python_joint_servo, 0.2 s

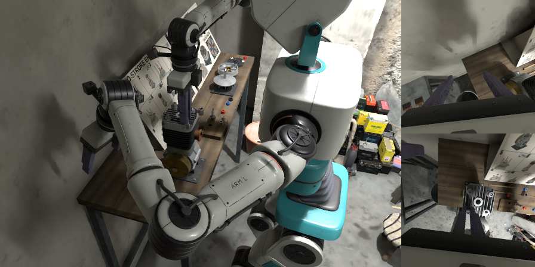R joints 131 -6 -105 82 -47 80 75, 364 102 253, 1 1 -100, 7 -100 -1, 12. L joints 106 68 -88 110 -92 83 33, 509 318 229, 41 -7 -91, -18 -98 0, 93. Torso joints 348. Base. Camera 34 773 824, 29 -70 -65, -92 -39 0
right.servo_j([2.278, -0.106, -1.831, 1.423, -0.823, 1.397, 1.302])
right.gripper.move(0.012)
left.servo_j([1.856, 1.195, -1.542, 1.927, -1.602, 1.441, 0.568])
left.gripper.move(0.093)
torso.move(0.348)
base.move(0.000, 0.000, 0.000)

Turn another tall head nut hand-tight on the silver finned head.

right.servo_j([2.342, -0.122, -1.902, 1.432, -0.729, 1.352, 1.721])
right.gripper.move(0.000)
left.servo_j([1.857, 1.196, -1.542, 1.930, -1.602, 1.442, 0.570])
